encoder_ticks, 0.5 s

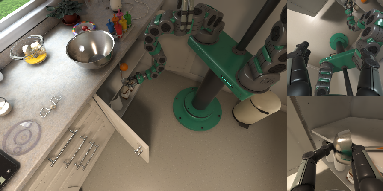R joints -10 31 26 30 -35 -35 74, 667 -297 399, 97 -14 -21, -15 -99 0, 0, tips 0 -11 143, 12 5 145, -12 6 145. L joints -31 4 -2 15 3 36 99, 434 -49 1048, 0 0 -100, -40 -92 0, 126, tips 0 75 145, 12 -74 147, -12 -74 147. Camera 804 401 1395, -19 -46 -87, -90 43 -4
1938,2400,2347,2387,1645,1651,2891,0,0,-11,143,12,5,145,-12,6,145,1691,2096,2031,2214,2085,2462,3179,126,0,75,145,12,-74,147,-12,-74,147

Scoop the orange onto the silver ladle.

1931,2404,2384,2391,1571,1650,2853,0,0,7,134,12,-9,138,-12,-3,142,1691,2096,2030,2214,2085,2462,3179,126,0,75,145,12,-74,147,-12,-74,147
